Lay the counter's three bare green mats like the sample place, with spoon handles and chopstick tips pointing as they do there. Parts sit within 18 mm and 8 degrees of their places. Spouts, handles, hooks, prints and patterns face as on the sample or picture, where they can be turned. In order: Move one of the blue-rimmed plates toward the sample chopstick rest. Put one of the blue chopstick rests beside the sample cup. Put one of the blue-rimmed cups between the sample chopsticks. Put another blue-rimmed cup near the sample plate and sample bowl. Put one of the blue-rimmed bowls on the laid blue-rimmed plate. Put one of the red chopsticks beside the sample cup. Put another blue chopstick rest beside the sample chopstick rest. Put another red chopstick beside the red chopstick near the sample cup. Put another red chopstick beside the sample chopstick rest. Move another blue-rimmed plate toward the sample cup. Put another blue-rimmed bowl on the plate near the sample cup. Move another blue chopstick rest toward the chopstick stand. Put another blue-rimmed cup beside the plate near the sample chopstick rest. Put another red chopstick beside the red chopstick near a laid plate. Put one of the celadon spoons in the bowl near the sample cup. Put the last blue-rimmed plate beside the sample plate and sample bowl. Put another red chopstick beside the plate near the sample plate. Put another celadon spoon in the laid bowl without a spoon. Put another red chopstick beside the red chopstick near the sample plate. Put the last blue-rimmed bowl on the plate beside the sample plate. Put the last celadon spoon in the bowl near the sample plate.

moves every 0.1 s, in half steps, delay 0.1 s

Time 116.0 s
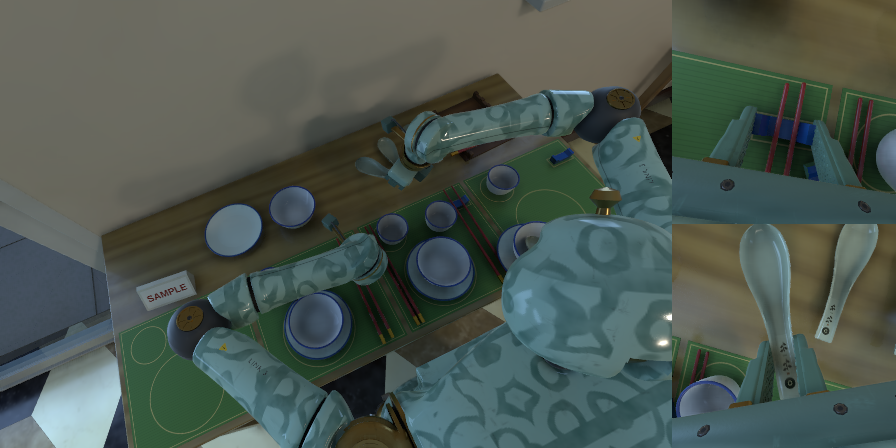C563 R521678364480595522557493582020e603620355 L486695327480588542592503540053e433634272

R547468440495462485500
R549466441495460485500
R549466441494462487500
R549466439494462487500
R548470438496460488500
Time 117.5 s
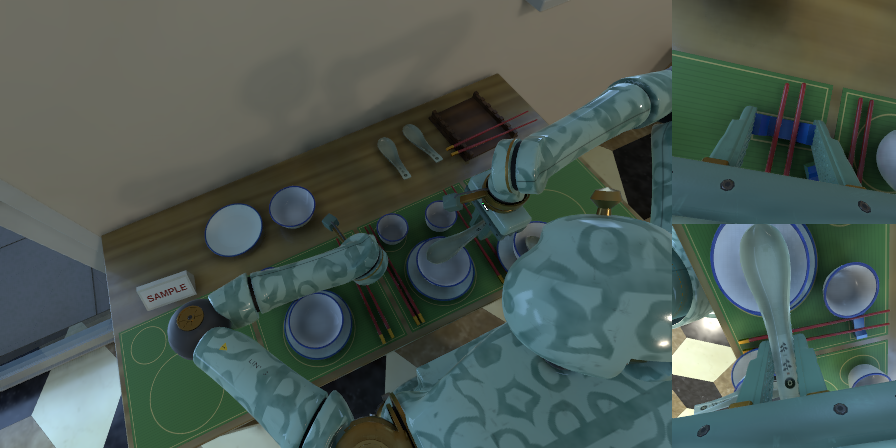C563 R556663322502600500462501592020e622606351 L486695327479588542592503540053e433634272

R505562493
R501546496
R501528498500500500500
R500512500
hold
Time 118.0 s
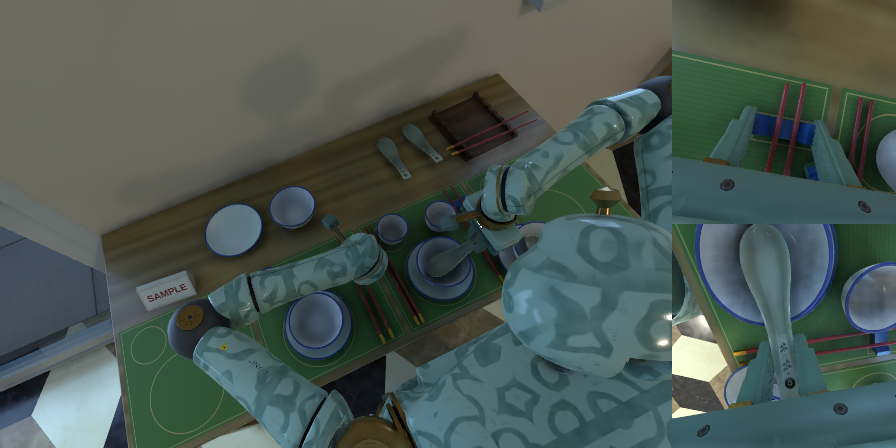C563 R557676320502600500460501592020e621615353 L486695327479588542592503540053e433634272

hold
hold
R501500498500500500518 L501498498500500500517
hold
hold
hold
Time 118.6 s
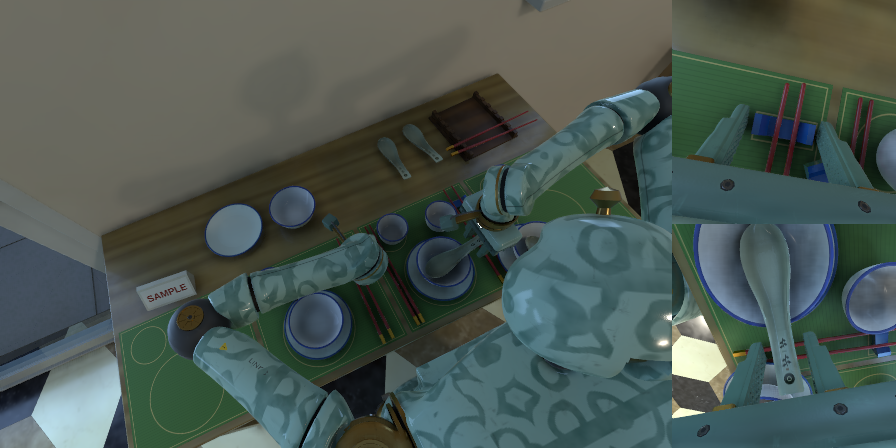C563 R557676320502600500460501592038e621616354 L486695327479588542592503540070e433634272

R500496500 L500498500
R500490500 L500496500
R502476501500502500500 L500490500
R503460503500506500500 L501482498
R506450513500514500500 L496474499501498498500
